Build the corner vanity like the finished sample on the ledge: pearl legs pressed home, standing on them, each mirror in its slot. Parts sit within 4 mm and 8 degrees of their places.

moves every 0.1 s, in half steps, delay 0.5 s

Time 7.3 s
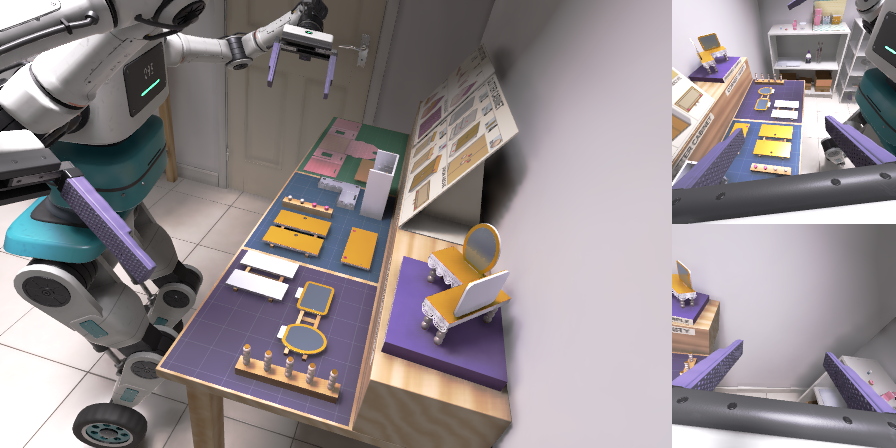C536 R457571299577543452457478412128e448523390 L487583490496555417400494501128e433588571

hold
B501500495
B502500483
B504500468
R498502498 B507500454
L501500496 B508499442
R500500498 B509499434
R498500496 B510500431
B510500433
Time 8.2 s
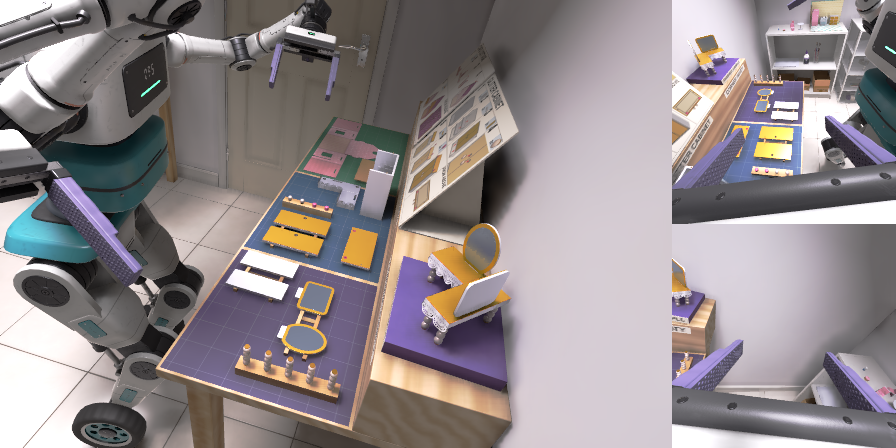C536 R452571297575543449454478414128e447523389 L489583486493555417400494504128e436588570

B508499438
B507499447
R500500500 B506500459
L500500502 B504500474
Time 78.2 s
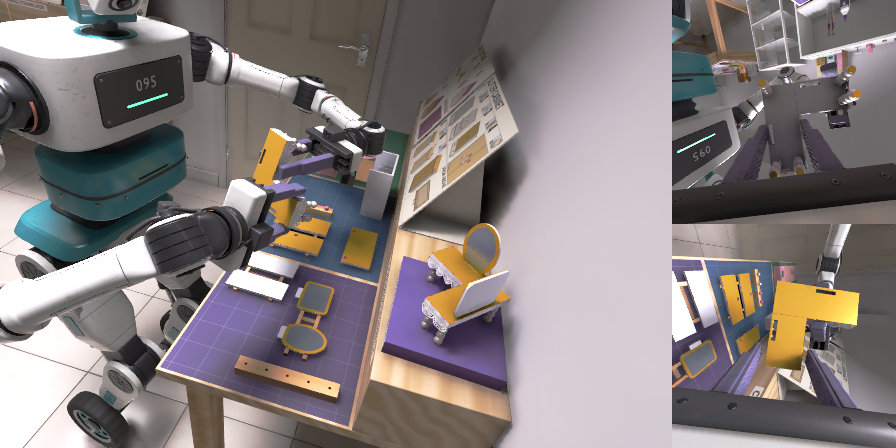C536 R494603391544532584525406522070e397612322 L482592408425500434566500425053e494594517

R500500500500500500460
R500500500500500500490
R500500500500500500490
R500500500500500500490
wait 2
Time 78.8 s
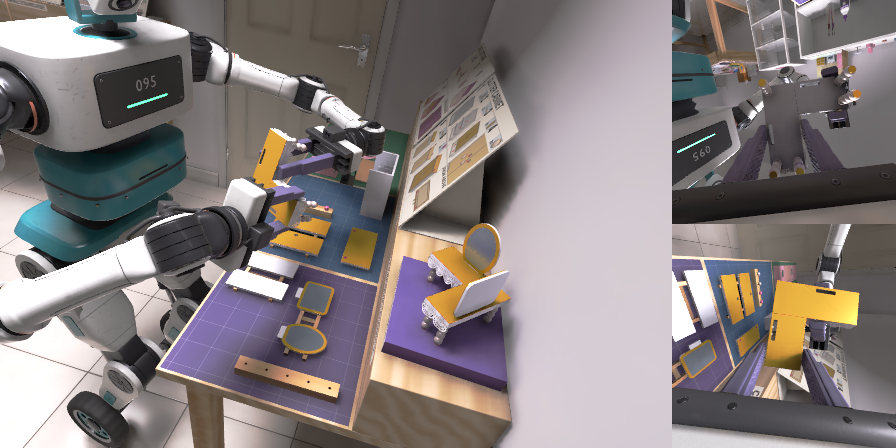C536 R494603391544532584525406522053e397612322 L481592408425500434566500425053e494594517

hold
hold
hold
L500500500500500500517
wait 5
R496504497503506506500 L520500516
R491510495503516512500 L541500535
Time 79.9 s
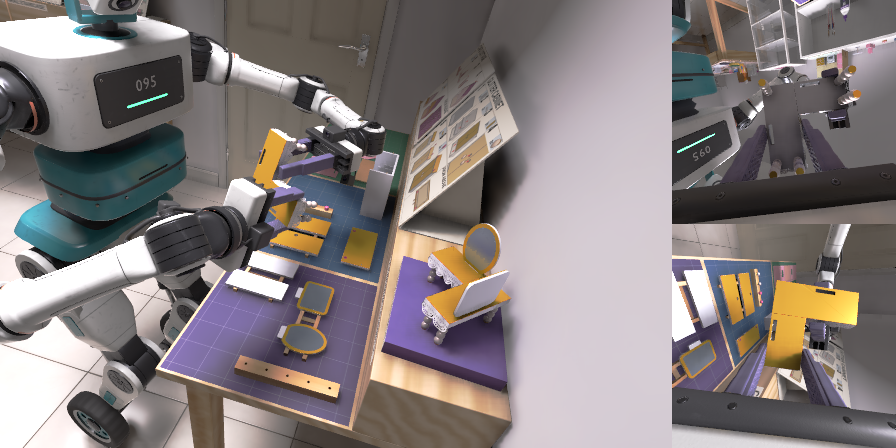C536 R494603391544532584525406522053e397612322 L481592408425500434566500425055e494594517

R491512495504520516500 L559500553
R489512493506522517500 L571500564
R489516491508524519500 L574500571500492500500
R487518492507526521500 L570500574500486500500
R485518492507528523500 L566500578500480500500
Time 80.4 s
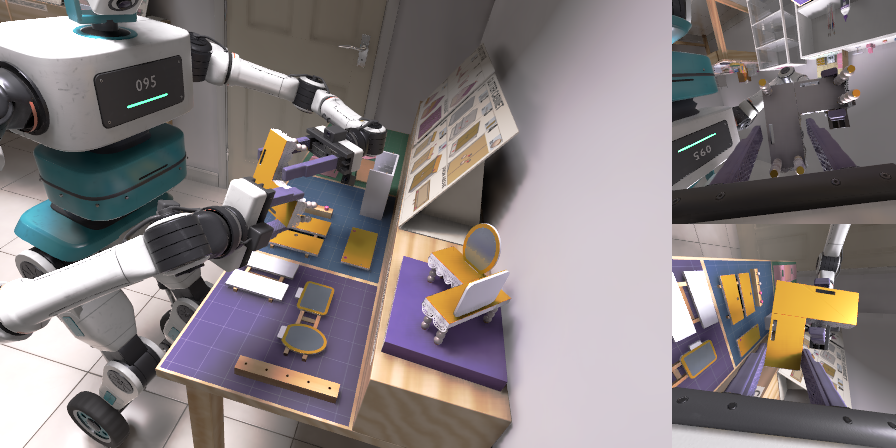C536 R494603391545532583527406521053e396612322 L483592409425500434566500425070e494594517

R485518490507528521500 L560500575500478500500e481484555
R485518490507528521500 L546500561500482500500
R485518490509528523500 L534498544500486500500
R485518490509528523500 L519500522
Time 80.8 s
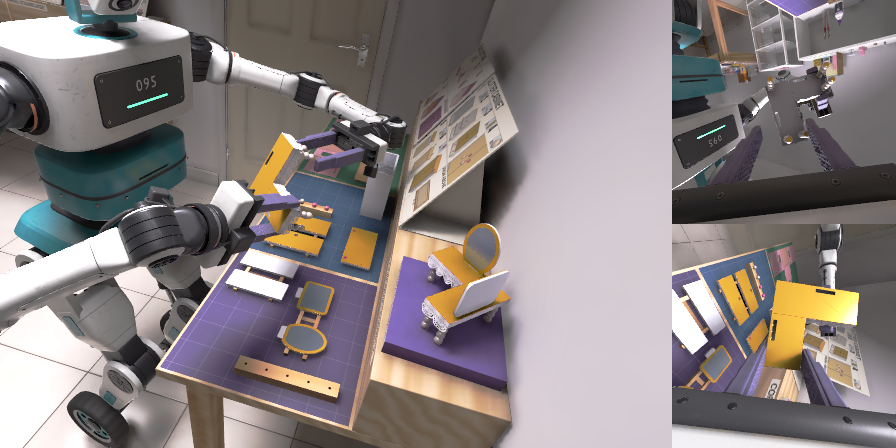C536 R492607390555535576542410511053e388611319 L498592422427500432568500427070e493592521

R485518490507528521500
R485518490507528521500 L500500498
R483518490509528523500
R483518490509528523500
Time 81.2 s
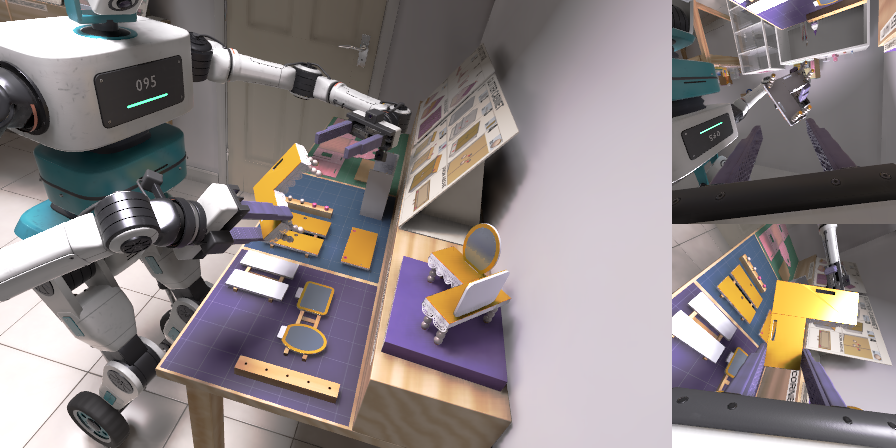C536 R489610388563541566556417498053e380607315 L509592437437500423577500437070e489589531

R483520490507526523500
R483520490507526521500 L500500500
R483518490507528521500
R483518490507528523500
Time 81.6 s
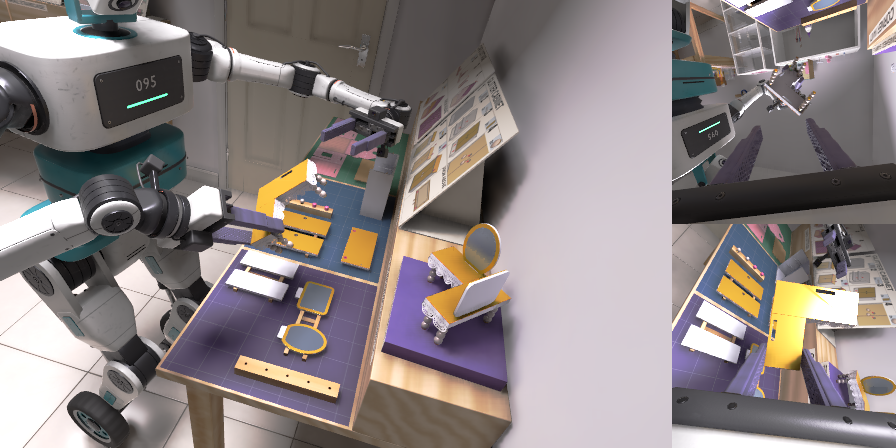C536 R485615385569550553568430478053e376603314 L513592441440500420580500440070e488589533

R483518490507528523500
R481520492507528521500
R479520491507528521500
R479520491507528521500
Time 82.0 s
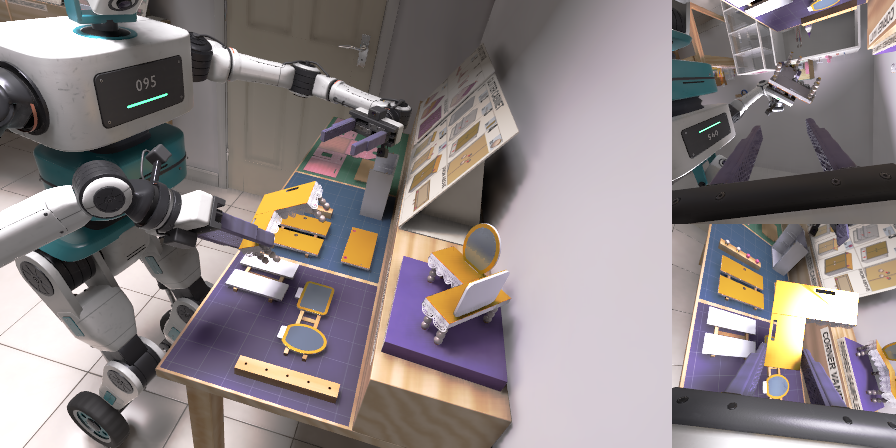C536 R481619383569559541572444460053e376602314 L513592441440500420580500440070e488589533

R481520490507528521500
R481518492507528521500
R479518493507528523500
R479518493507528523500
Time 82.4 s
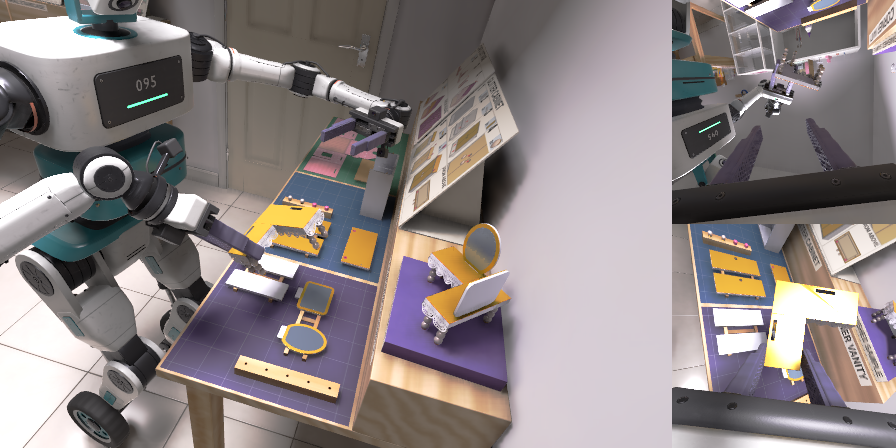C536 R477623381566569530569458441053e380603314 L513592441440500420580500440070e488589533

R479518493507528521500
R477518493507528521500
R477518493507528521500
R479522493507528521500
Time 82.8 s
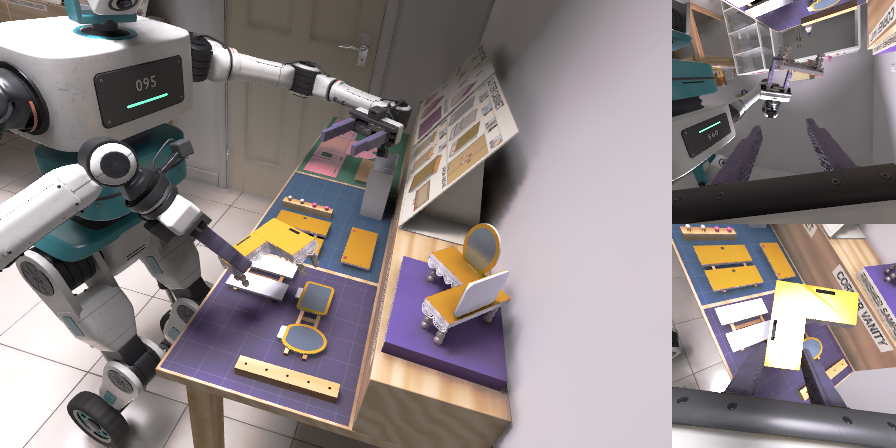C536 R472628379559578520560473425053e385604315 L513592441440500420580500440070e488589533

R479526493507526521500
R479538495506524519500
R483550496506520515500
R490554497503512510500
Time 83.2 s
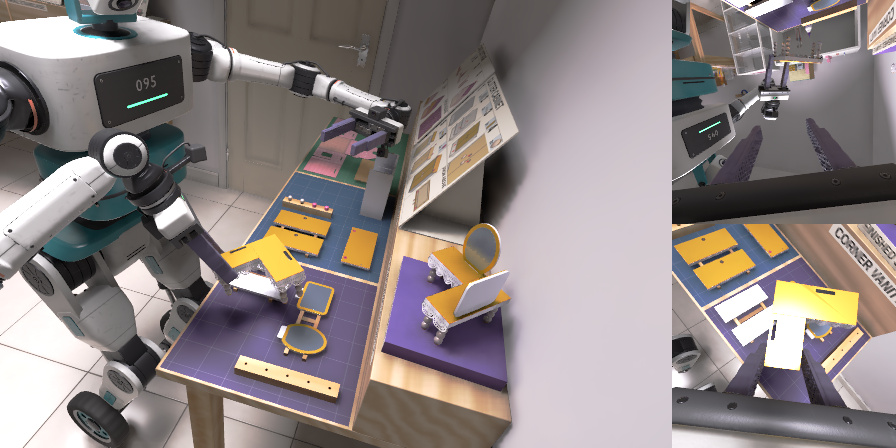C536 R468632377549586512546487412053e391605317 L513592441440500420580500440070e489589533

R496548499
R500528500
R500508500
hold
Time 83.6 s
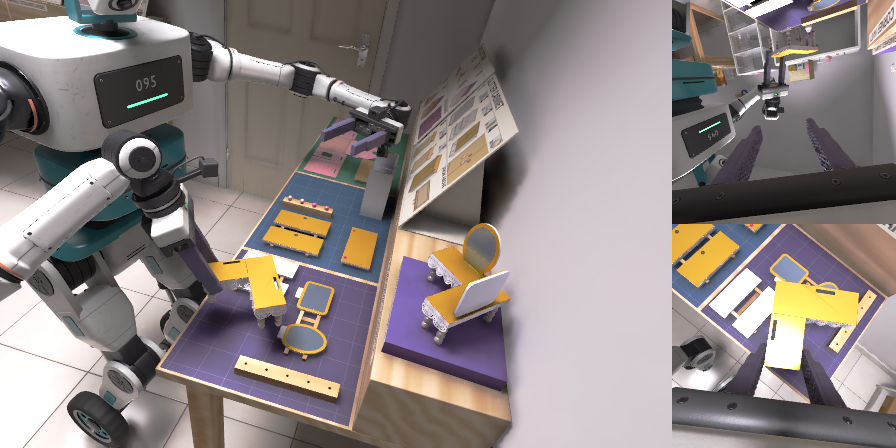C536 R463638375536593508528497404053e394607318 L513592441440500420580500440070e489589533

hold
hold
R500508500
R500518500
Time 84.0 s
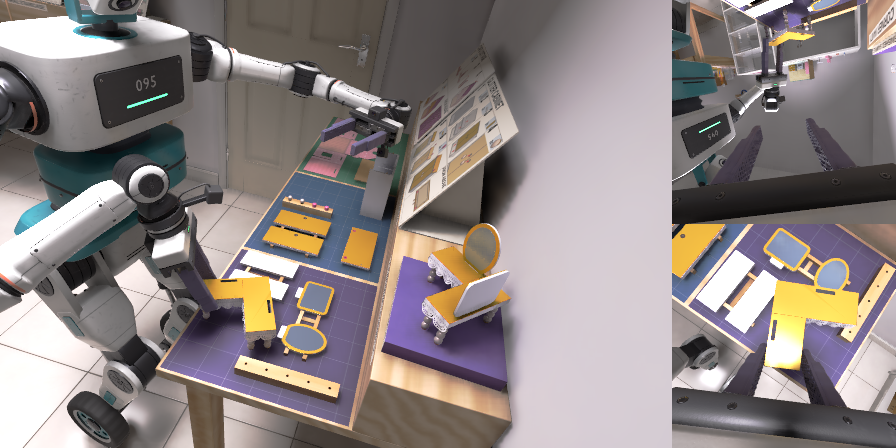C536 R461648375532594508523500403053e391611319 L513592441440501420580500440070e489589533

R500522500
R500518500
R500510500
hold
hold
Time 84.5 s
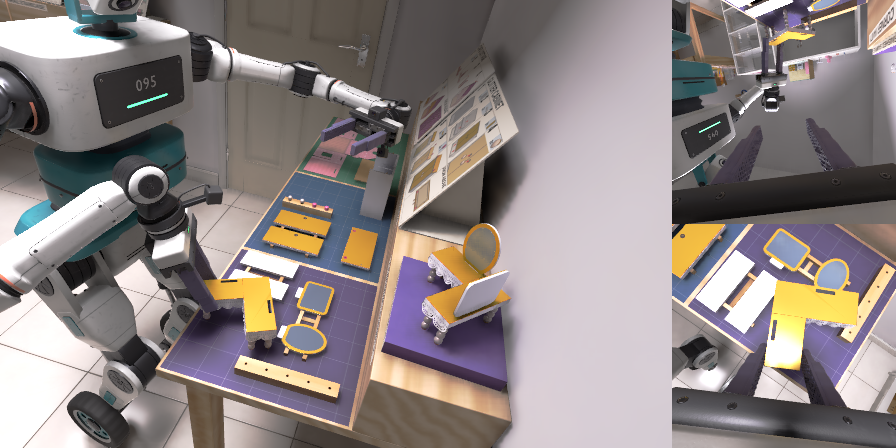C536 R462648375533594508523500403053e390611319 L513592441440500420580500440070e489589533

R500504500500500502514
hold
hold
hold
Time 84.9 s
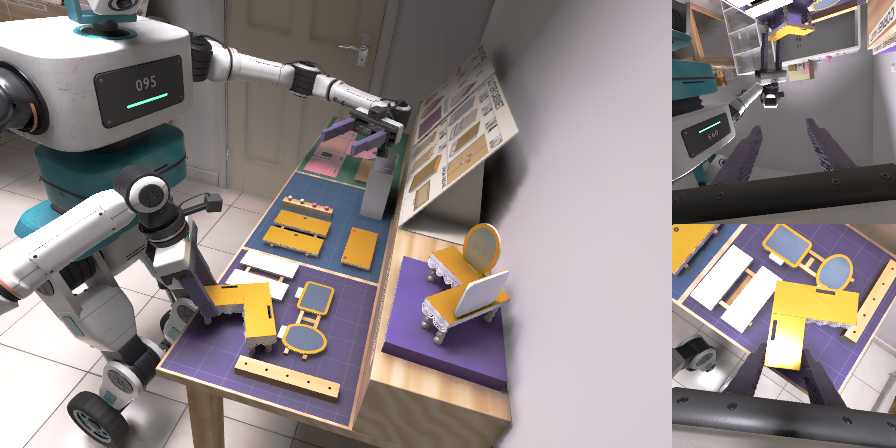C536 R462652375533594507523499403053e389612320 L513592441440500420580500440070e489589533

hold
R498500500
hold
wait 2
R500474500
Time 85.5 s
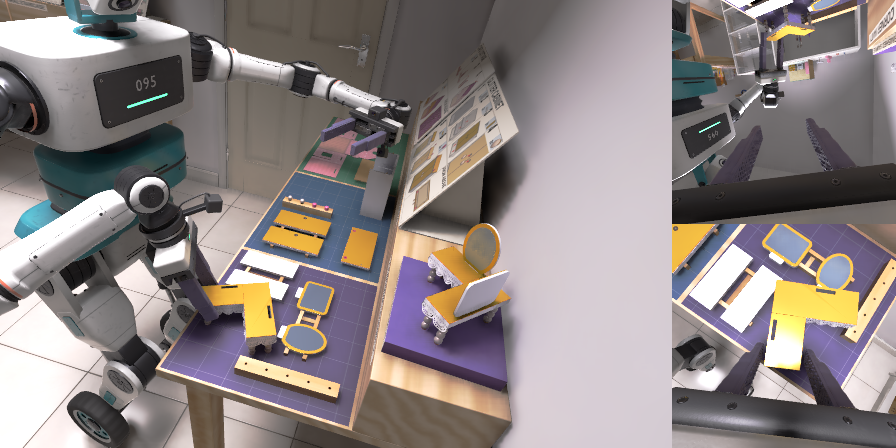C536 R462652375533594507523499403067e389612320 L513592441440500420580500440070e488589533

R506448501
R527438509501506506500e566474508
R550444516502514514500e601454515
R574468525501518520500e616438526
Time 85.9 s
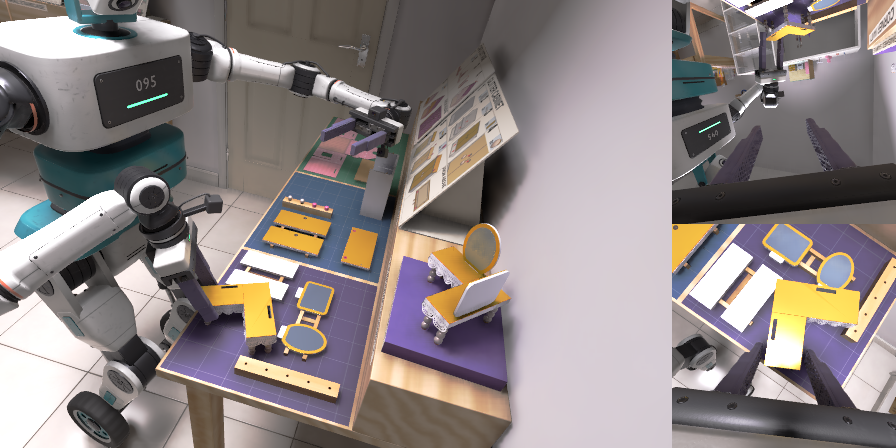C536 R462652375533594508523500403067e389612320 L513592441440500420580500440070e489589533

R586494527499522522528e614438540
R592510529499524522500e604456555
R592522529501524522500e593460563
R590530529501524522500e586468574
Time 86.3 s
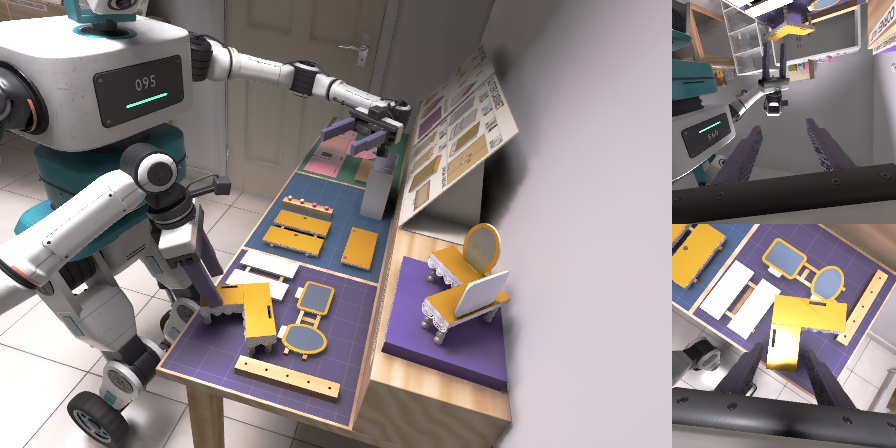C536 R464643376531595507521500402067e396609320 L513592441440501420580500440070e488589533

R590532529501524520500
R580534528500520516500
R571532523500518514500
R563530518500516512500
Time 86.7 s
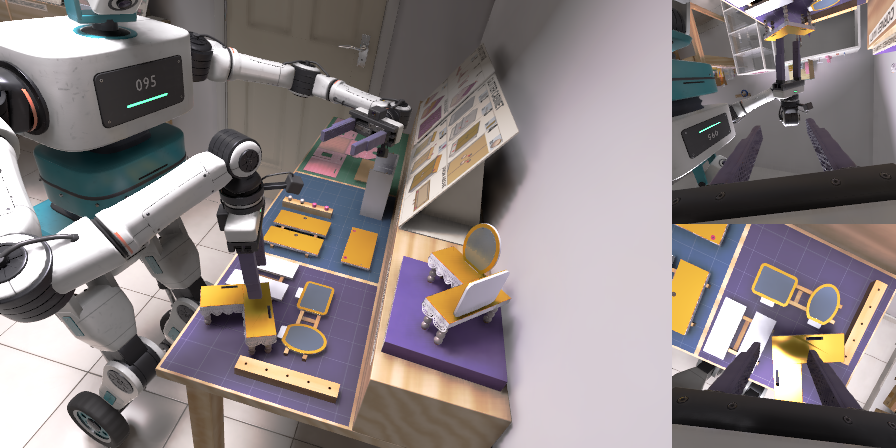C536 R484641382513599503503502400086e421597329 L513592441440501420580500440070e489589533

R553526518499514510500
R536520512499510506500
hold
hold
